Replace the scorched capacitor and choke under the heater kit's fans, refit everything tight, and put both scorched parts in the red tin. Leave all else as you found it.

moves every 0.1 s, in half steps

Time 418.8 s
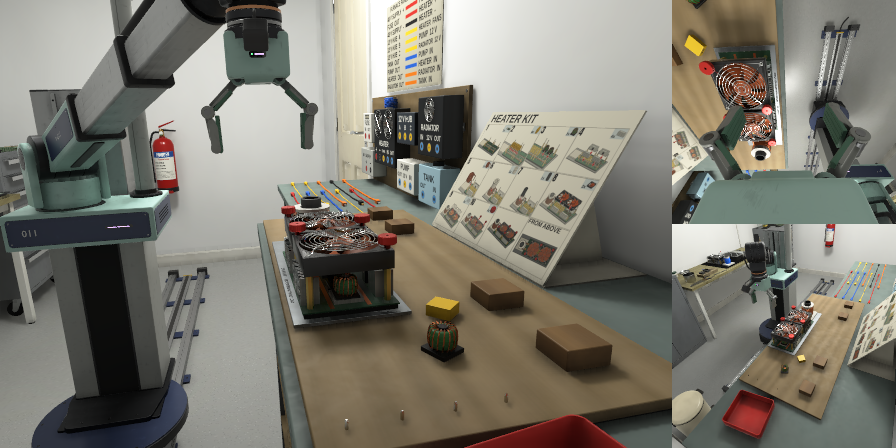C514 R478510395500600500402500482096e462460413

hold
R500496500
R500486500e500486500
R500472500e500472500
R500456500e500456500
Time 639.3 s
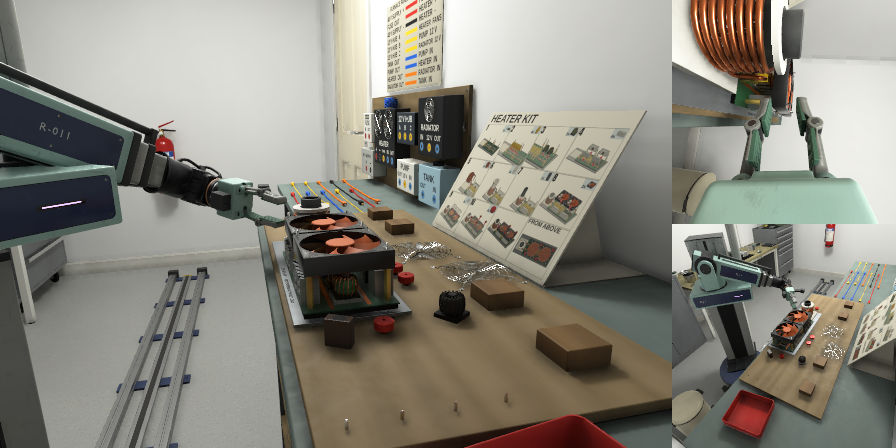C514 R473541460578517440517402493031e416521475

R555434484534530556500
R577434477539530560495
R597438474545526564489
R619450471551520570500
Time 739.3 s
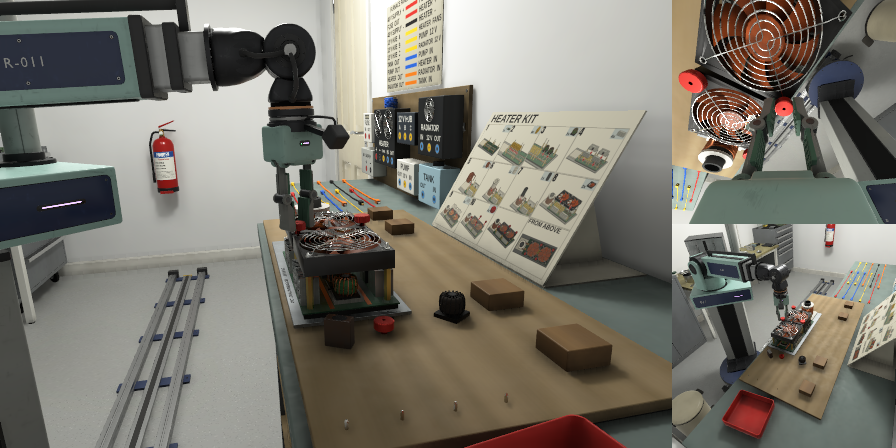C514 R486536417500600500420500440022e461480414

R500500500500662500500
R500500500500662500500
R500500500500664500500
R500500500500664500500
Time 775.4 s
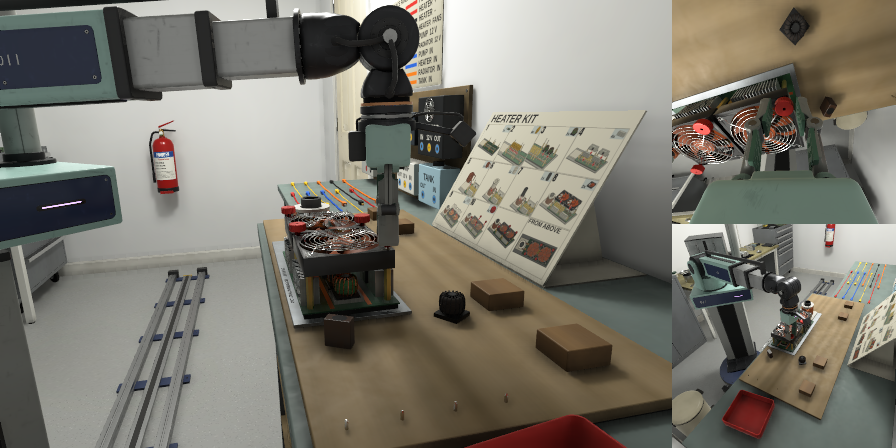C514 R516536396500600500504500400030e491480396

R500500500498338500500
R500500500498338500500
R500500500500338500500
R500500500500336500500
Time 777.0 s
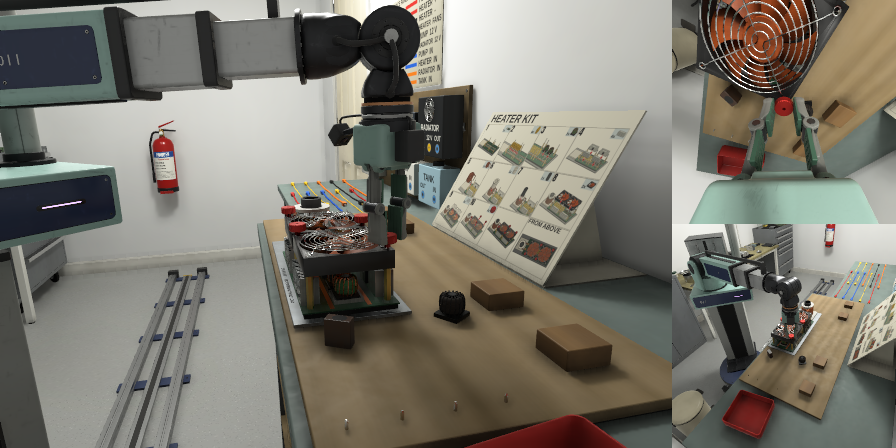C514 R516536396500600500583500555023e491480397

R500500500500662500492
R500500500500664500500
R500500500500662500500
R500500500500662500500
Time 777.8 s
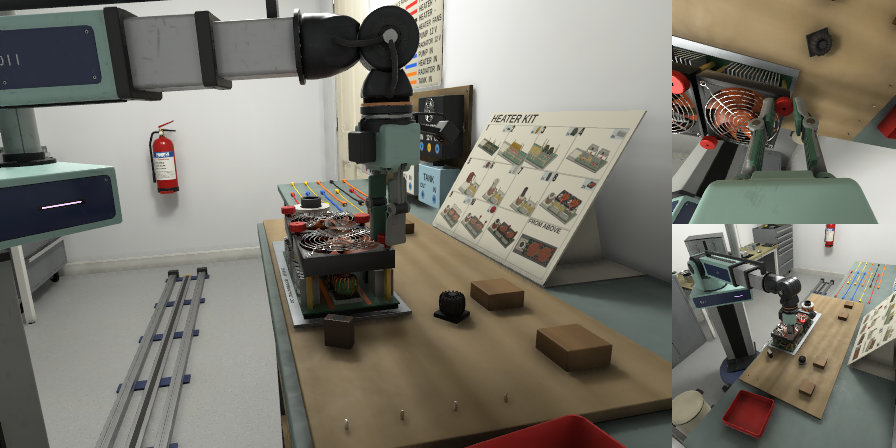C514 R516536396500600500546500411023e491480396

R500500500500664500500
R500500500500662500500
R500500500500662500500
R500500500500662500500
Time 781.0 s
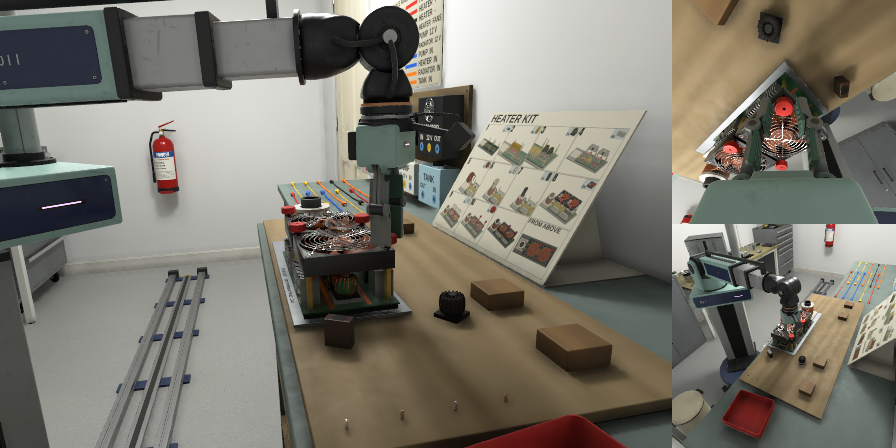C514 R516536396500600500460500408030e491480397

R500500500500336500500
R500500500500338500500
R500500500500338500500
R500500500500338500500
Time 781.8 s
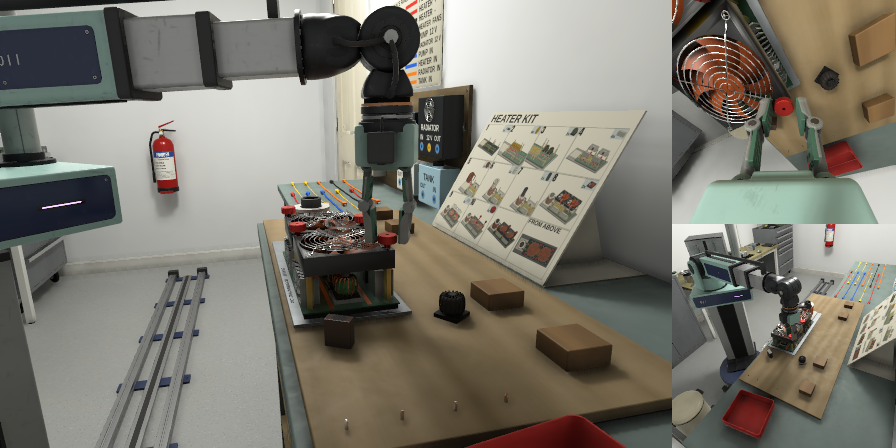C514 R516536396500600500598500481030e491480397

R500500500500338500500
R500500500500338500500
R500500500500336500500
R500500500500336500500
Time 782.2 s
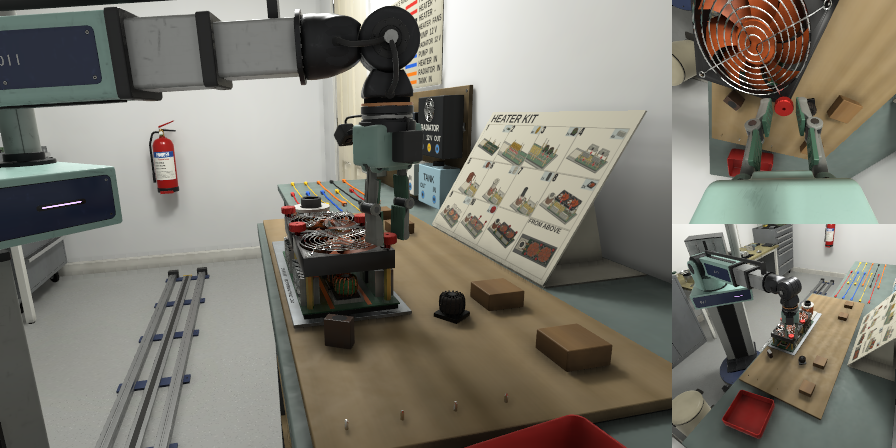C514 R516536396500600500576500565030e491480397

R500500500500354500486
R500500500500436500500
R500500500500532500500
R500500500500608500500
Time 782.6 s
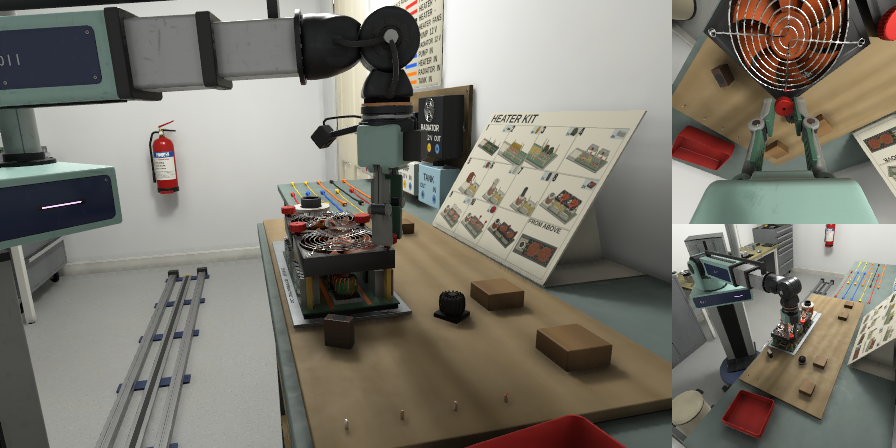C514 R516536396500600500555500584023e491480397

R500500500500644500500
R500500500500658500500
R500500500500662500493
R500500500500662500500
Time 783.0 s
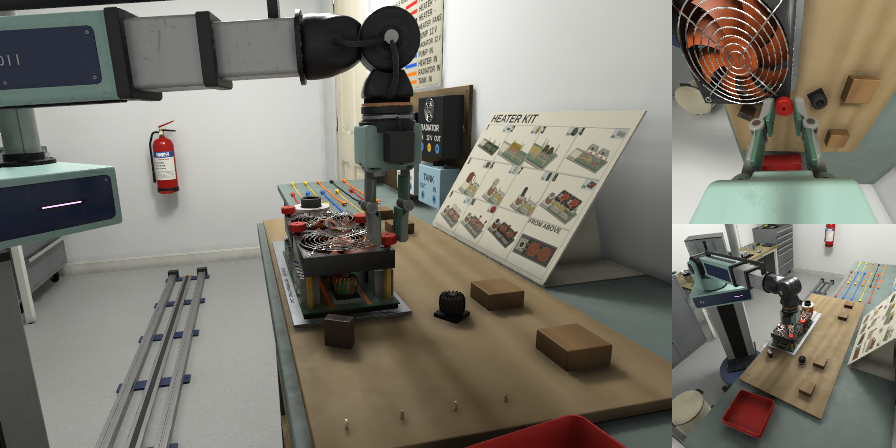C514 R516536396500600500599500514023e491480397

R500500500500662500500
R500500500500662500504
R500500500500664500500
R500500500500664500500
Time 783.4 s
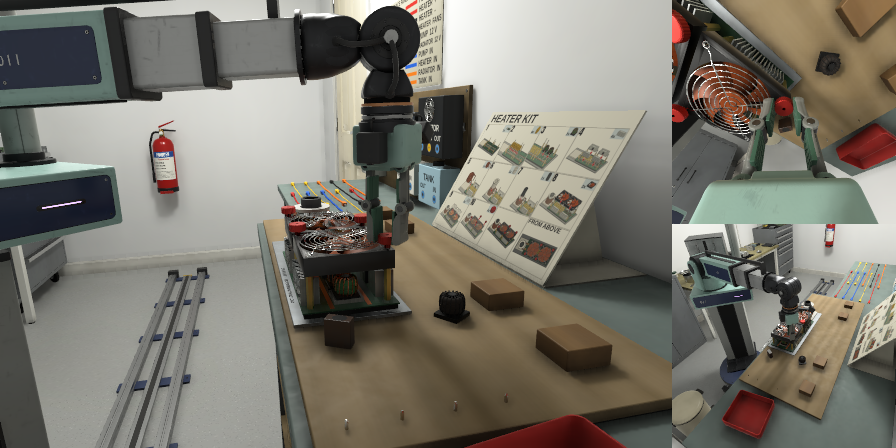C514 R516536396500600500580500440023e491480396

R500500500500664500500
R500500500500664500500
R500500500500664500500
R500500500500662500500
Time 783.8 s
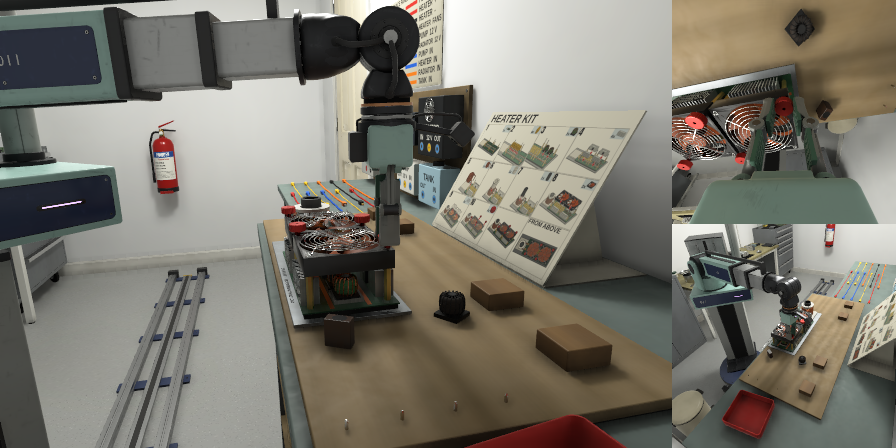C514 R516536396500600500492500400023e491480396

R500500500500662500500
R500500500500662500500
R500500500500664500500
R500500500500664500500
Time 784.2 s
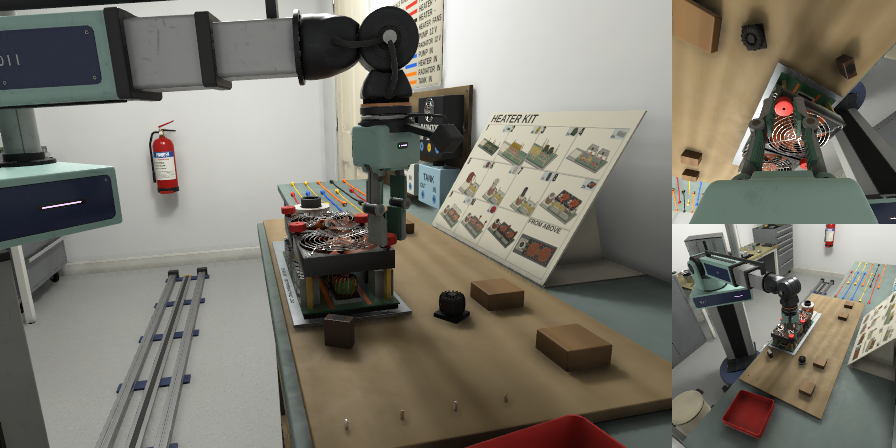C514 R516536396500600500417500444023e491480396

R500500500500664502500
R500500500500662502500
R500500500500662502500
R500500500500664500500
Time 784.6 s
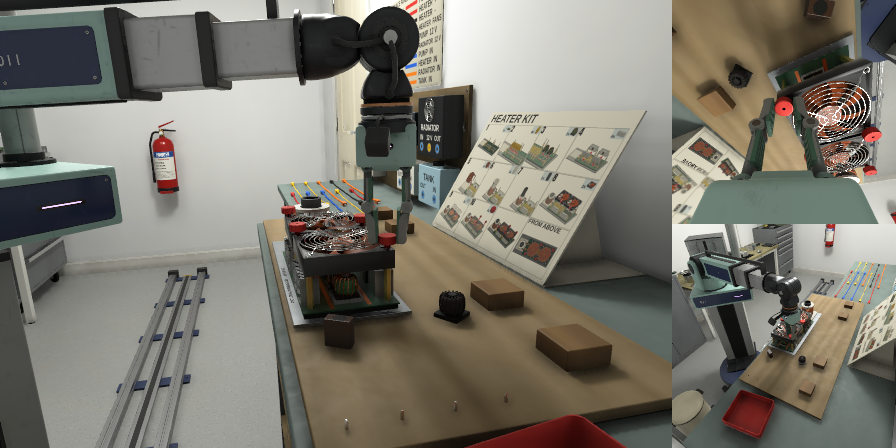C514 R516536396500600500405500530023e491480397

R500500500500664500500
R500500500500664500500
R500500500500654500500
R500500500500614500500
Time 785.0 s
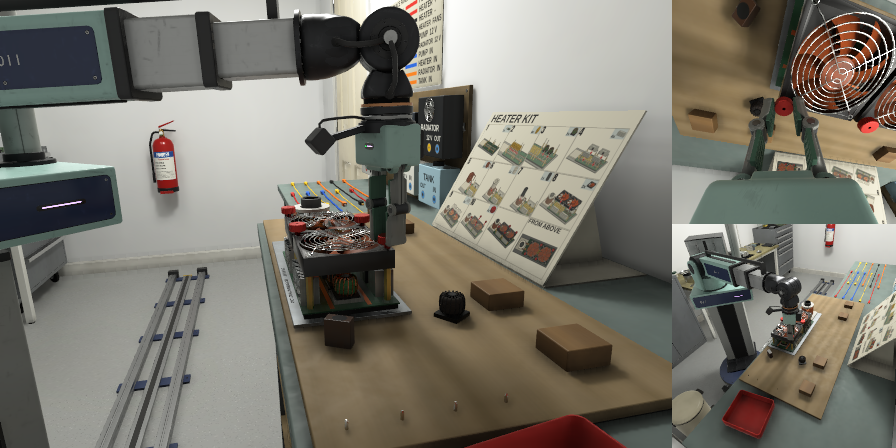C514 R516536396500600500462500592023e491480397

hold
hold
hold
hold
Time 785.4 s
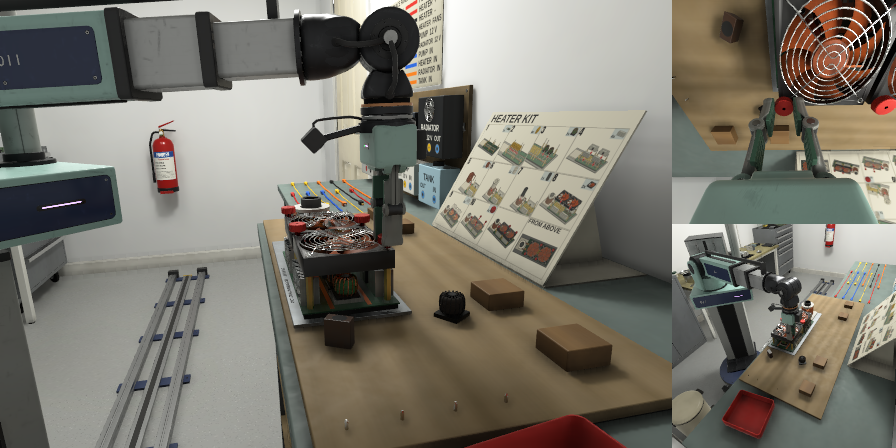C514 R516536396500600500479500598023e491480397

hold
R500500500500452500510
R500500500500402500507
R500500500500360500500
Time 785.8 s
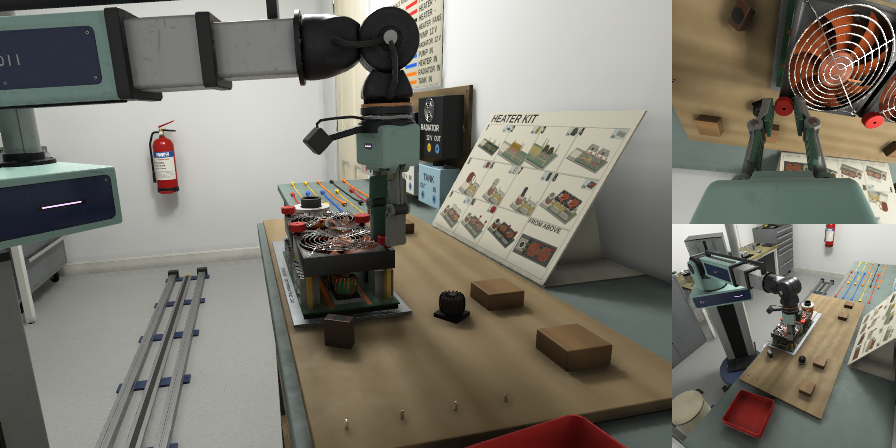C514 R516536396500600500452500587031e491480397

R500500500500344500500
R500500500500340500500
R500500500500338500500
R500500500500338500500
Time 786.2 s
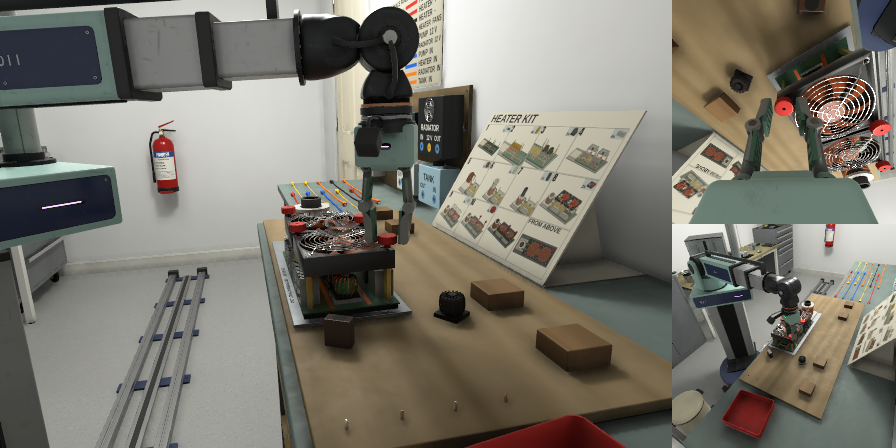C514 R516536396500600500402500519030e491480397

R500500500500338500500
R500500500500338500500
R500500500500336500500
R500500500500336500500
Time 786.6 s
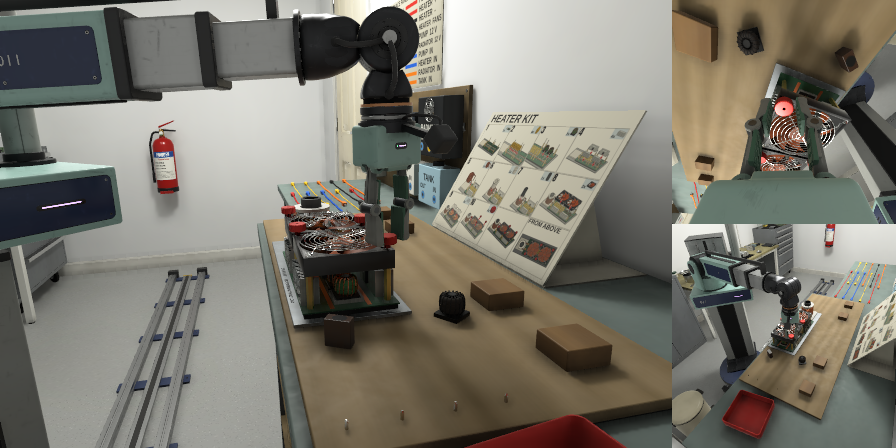C514 R516536396500600500424500435030e491480397

R500500500500336500500
R500500500500338500500
R500500500500338500500
R500500500498338500500
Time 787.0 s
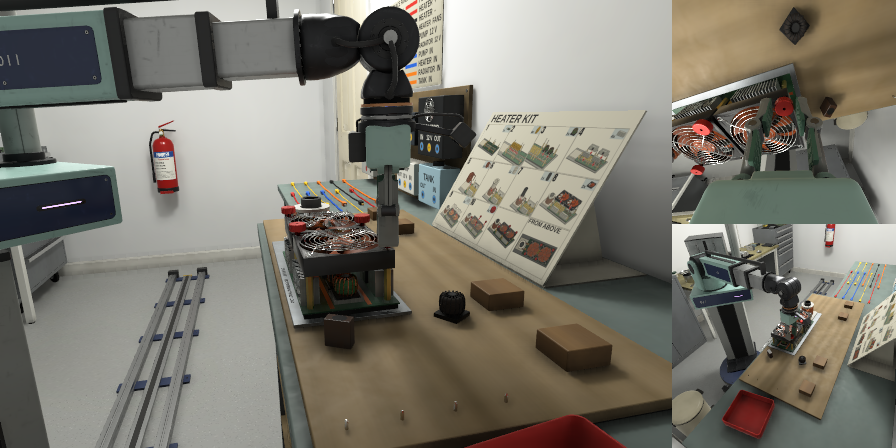C514 R516536396500600500503500400030e491480396

R500500500498336500500
R500500500500336500500
R500500500500336500500
R500500500500338500500
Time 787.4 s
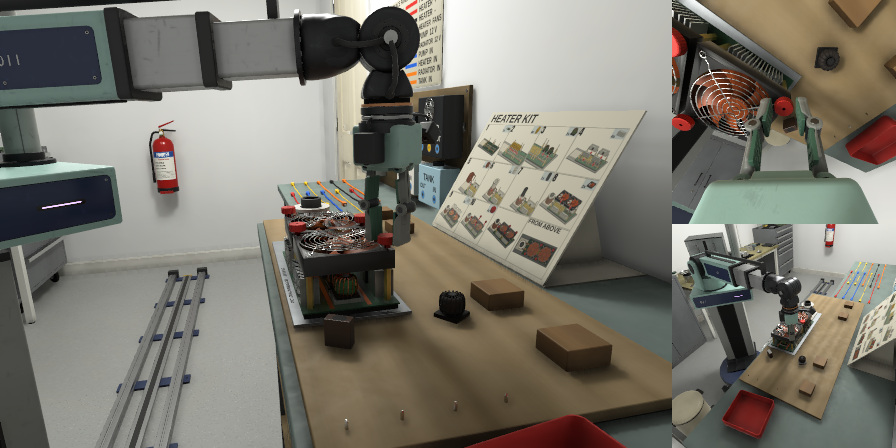C514 R516536396500600500580500441030e491480397

R500500500500338500500
R500500500500338500500
R500500500500352500483
R500500500500436500500
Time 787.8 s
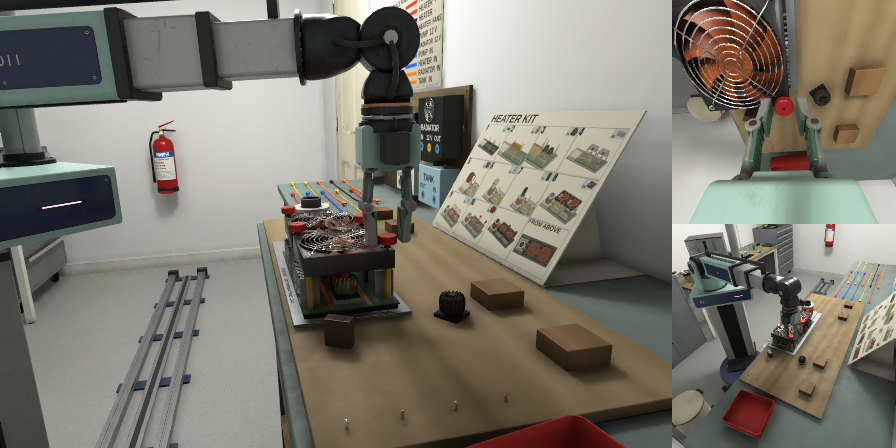C514 R516536396500600500598500521025e491480397

R500500500500532500500
R500500500500608500500
R500500500500644500500
R500500500500656500500
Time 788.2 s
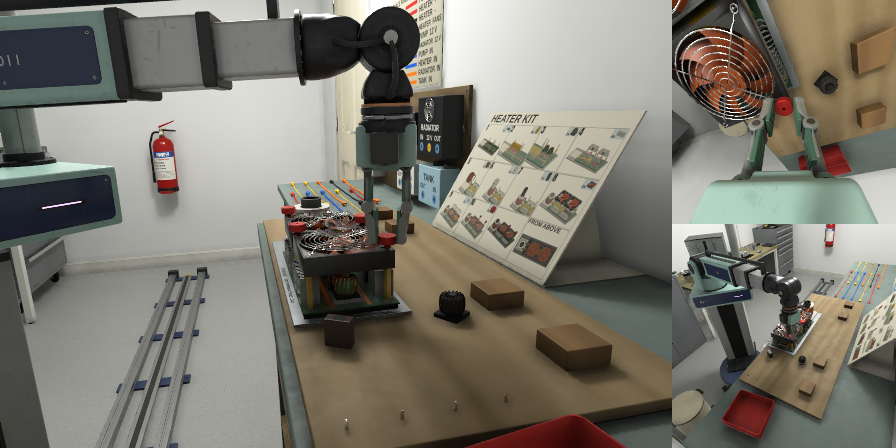C514 R516536396500600500595500469023e491480397

R500500500500660500500
R500500500500662500500
R500500500500664500500
R500500500500664500500
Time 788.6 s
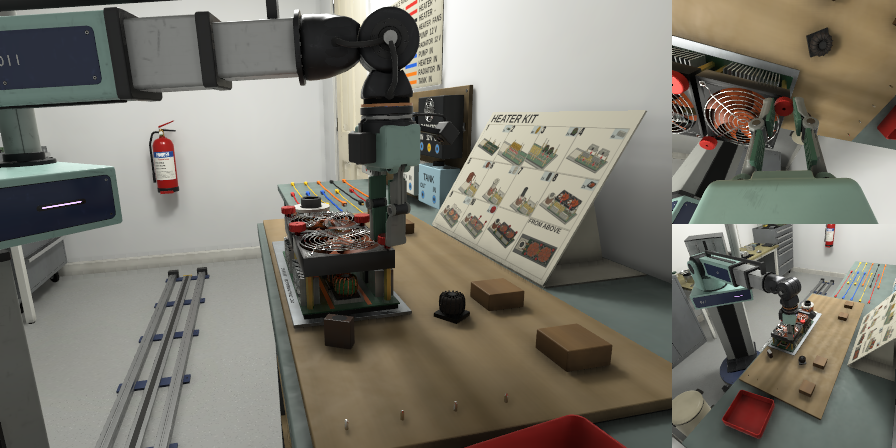C514 R516536396500600500536500407023e491480397

R500500500500664500500
R500500500500662500500
R500500500500662500500
R500500500500662500500
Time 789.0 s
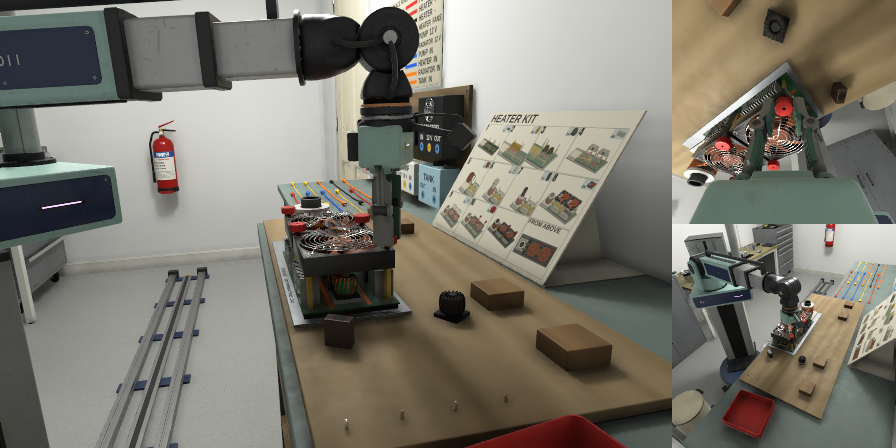C514 R516537396500600500450500413023e491480397

R500500500500664500500
R500500500500664500500
R500500500500664500500
R500500500500664500500
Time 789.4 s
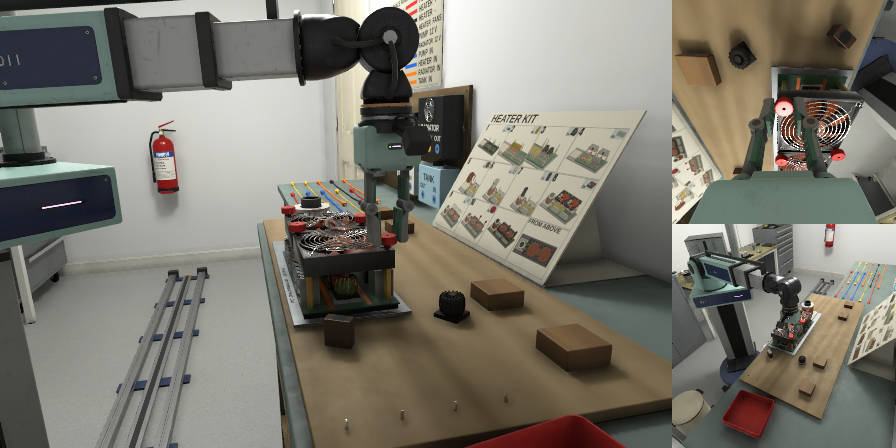C514 R516537396500600500401500485023e491480397

R500500500500664500500
R500500500500664500500
R500500500500656500500
R500500500500616500500
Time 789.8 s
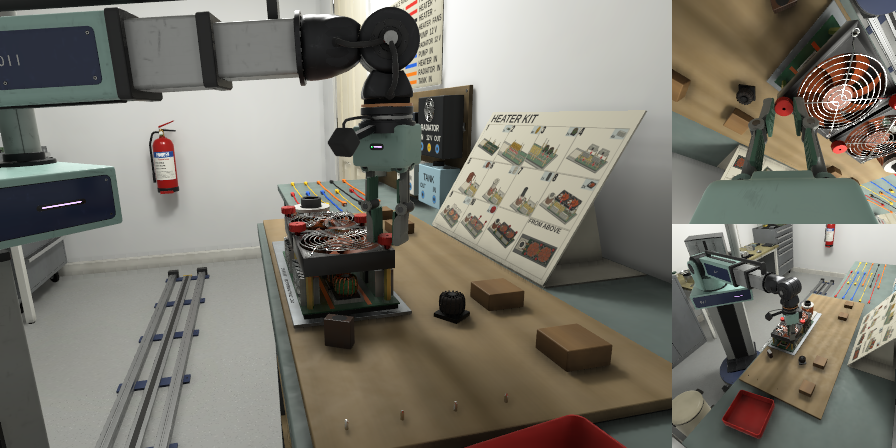C514 R516537396500600500425500566023e491480397

hold
R500500500500528500500
hold
hold
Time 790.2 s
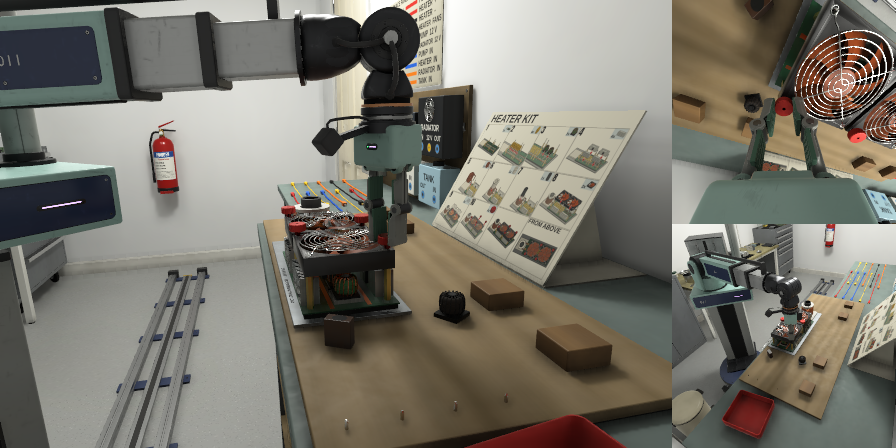C514 R516537396500600500438500578022e491480397

hold
R500500500500502500512
hold
hold
R500500500500502500500
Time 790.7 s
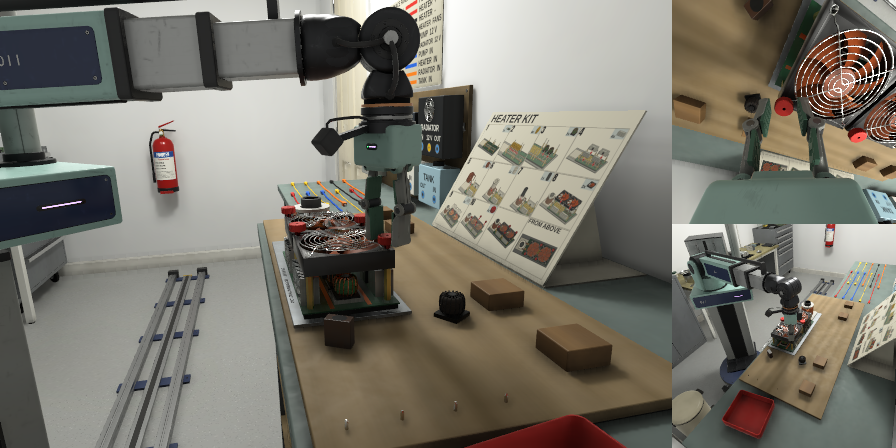C514 R516537396500600500438500579034e491480397

hold
hold
R500498500
R500488500
R498476498500500500503
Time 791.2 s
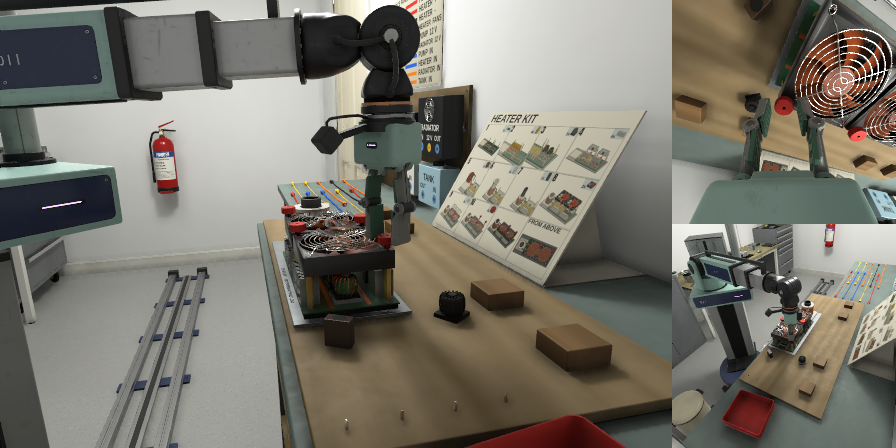C514 R516536396500600500439500579034e491480397

R492466490500496496500
R483464475500490494510
R468472449498474490500
R453488424496456490500
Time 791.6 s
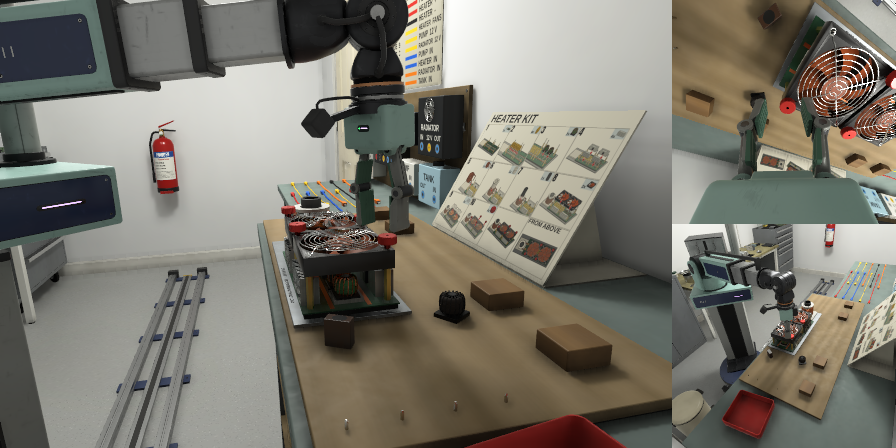C514 R513530391503600500433502574044e488475394

R444518409496440494500
R438544411496434498500
R443566427498440504500
R450574446498452508500
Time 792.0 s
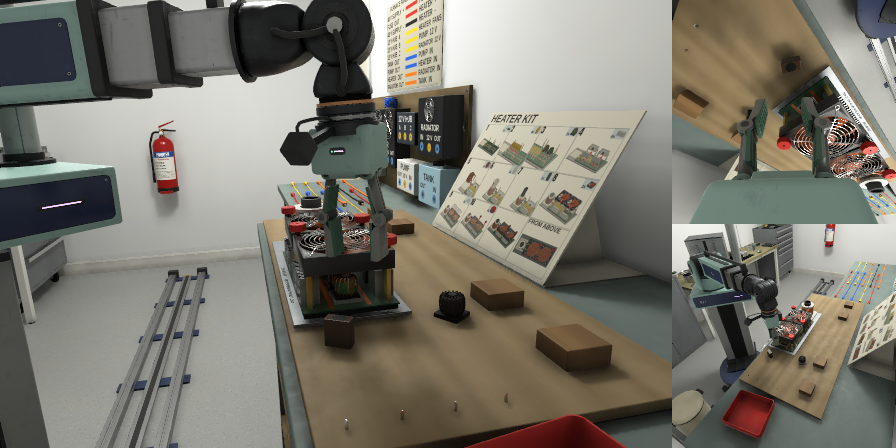C514 R504537378504600500412504547044e477480383

R462568464500466510500
R473556479500478508500
R482536489500486506500
R490520496
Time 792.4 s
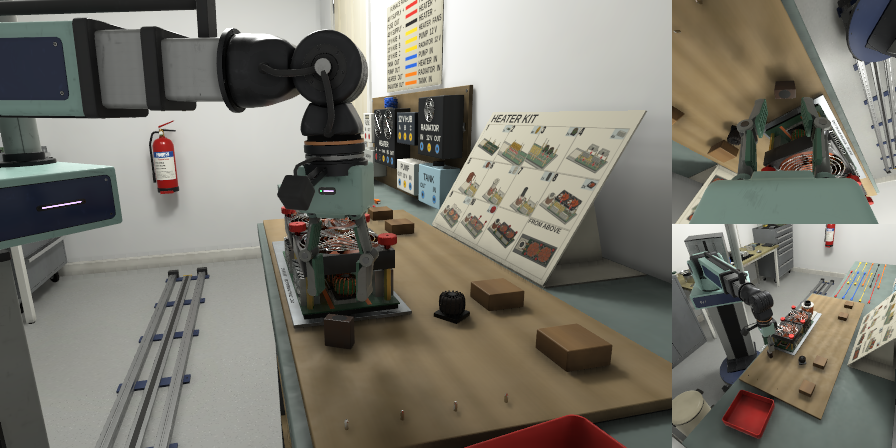C514 R500546374500600500407500536044e475488379

hold
hold
hold
R500514500
R500530502500498500500
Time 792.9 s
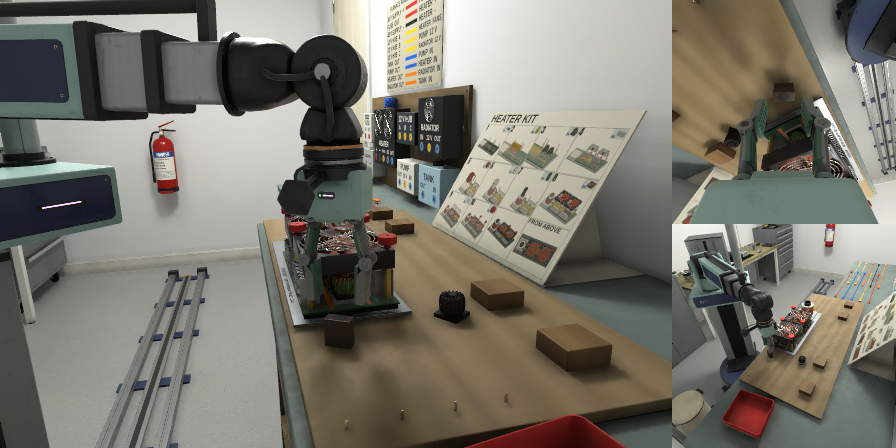C514 R499547374500600500406500535044e475489379

R500544502
R500548502500496500500
R498536500
R500522500
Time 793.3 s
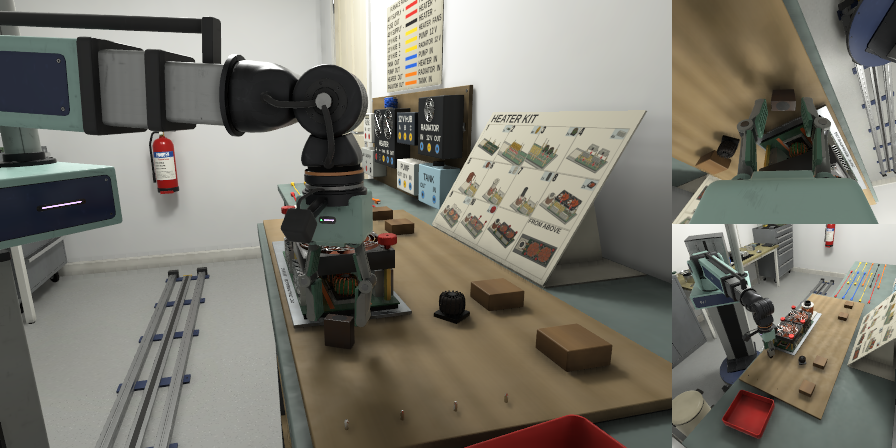C514 R499553374500600500406500534044e475494379

hold
R500504500
hold
R500500500500500500475
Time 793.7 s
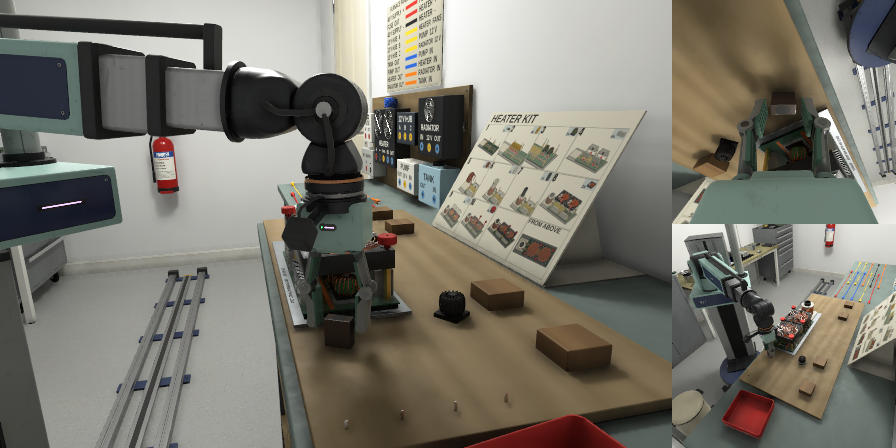C514 R499555374500600500406500533044e475495379

hold
hold
hold
hold
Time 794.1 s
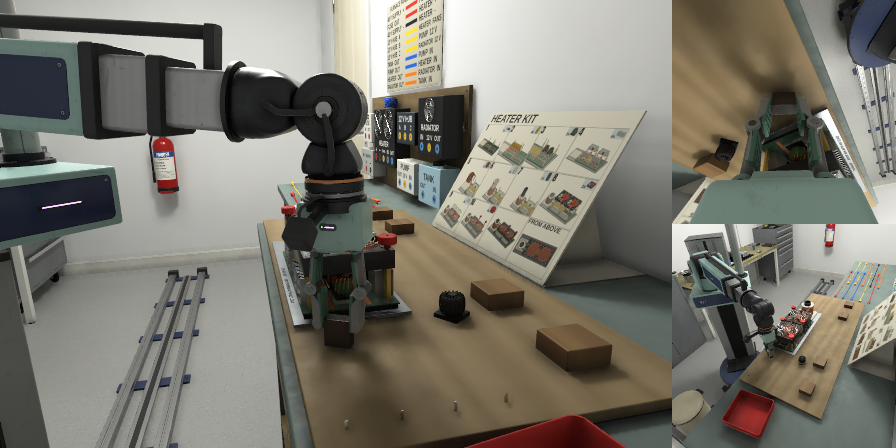C514 R499555374500600500406500533030e475495379

hold
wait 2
R500486500
R504472494500502498500
R519458473500510494500
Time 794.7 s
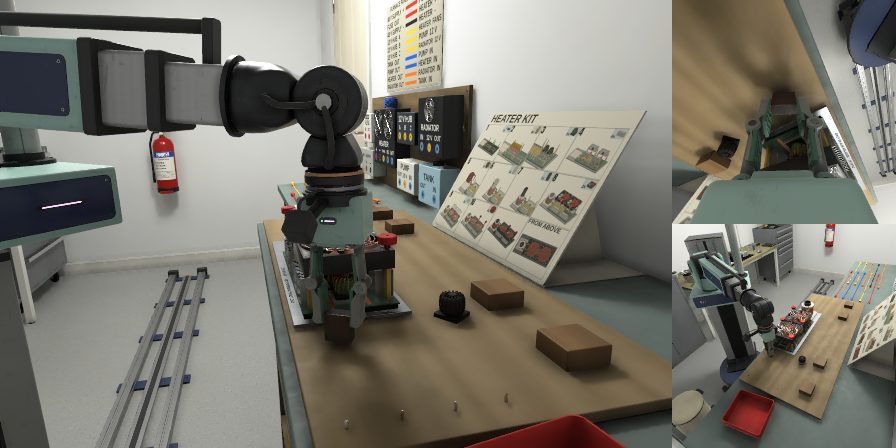C514 R499553374500600500406500533030e475494379

R538452446498520492500
R560454415498532494500
R577458391498542496500
R586468376500554498500
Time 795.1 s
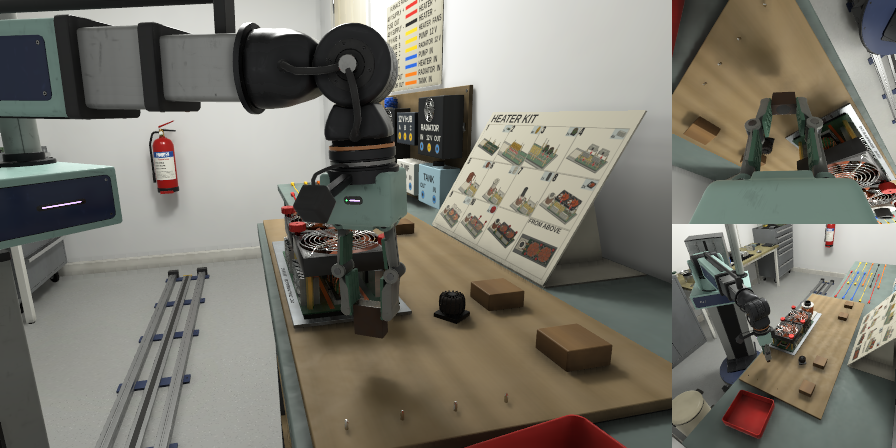C514 R509545361504600499413504550030e481488370

R588474370502564500500
R588482366502574502500
R588486364502580504500
R586488364502572506500
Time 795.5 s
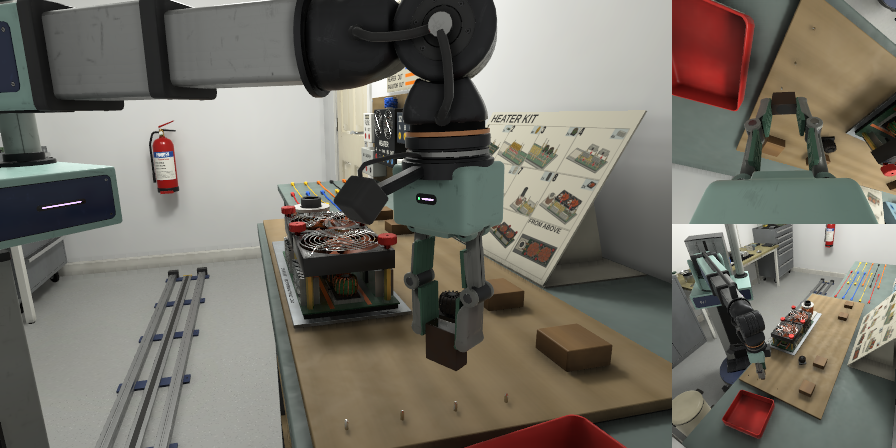C514 R522543342502600499436502576030e497485351

R586490366502560504500
R582490374500544502500
R575490383500534500500
R560490407500524500500
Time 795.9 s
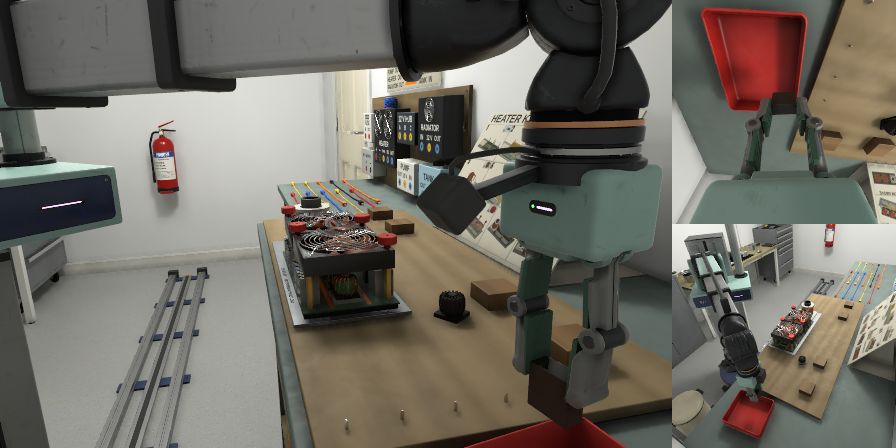C514 R537541319500600500462500592030e512484332

R545494430500518500500
R528496457
R515498477
hold
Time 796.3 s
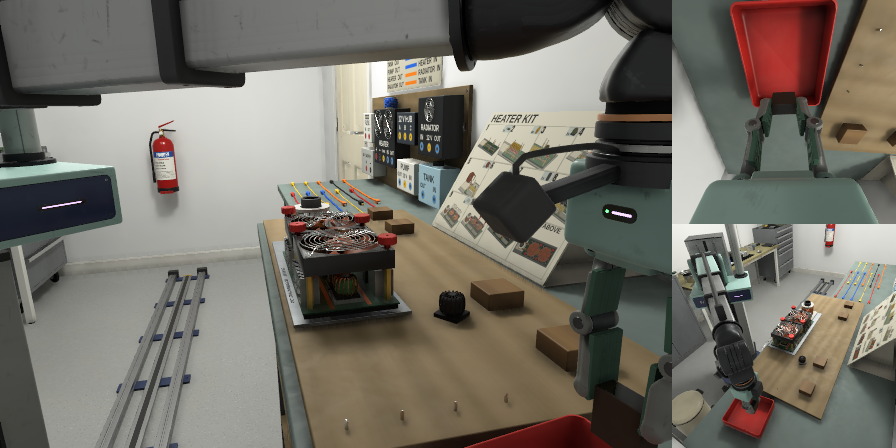C514 R541540312500600500468500595030e519483323

hold
hold
hold
R498512500
R496526500
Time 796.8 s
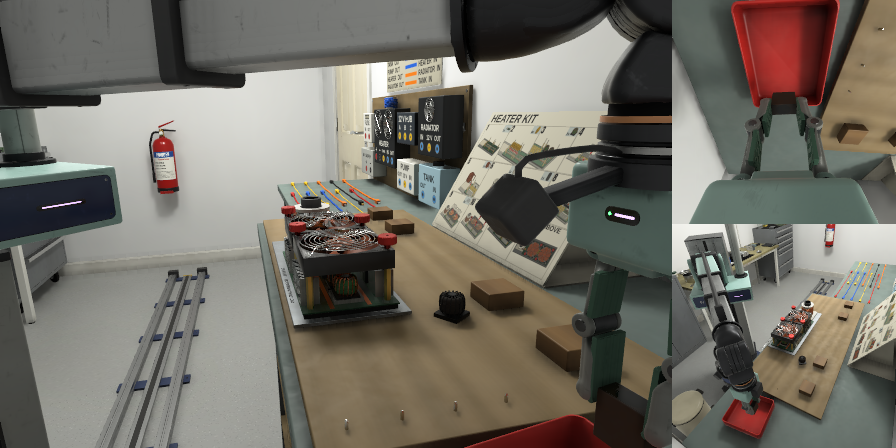C514 R541540312500600500468500595030e519483323

R494546502
R492558502
R494564502
R496564502
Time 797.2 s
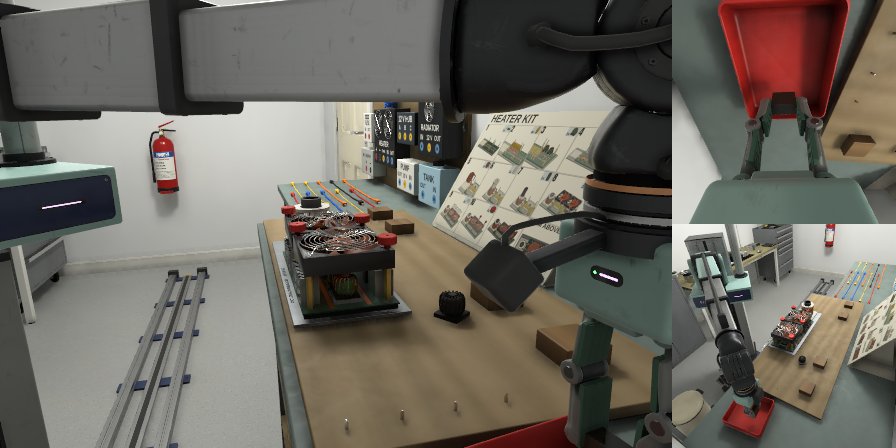C514 R540548312500600500468500595030e518490323

R498558500
R500548500
R500534500
hold
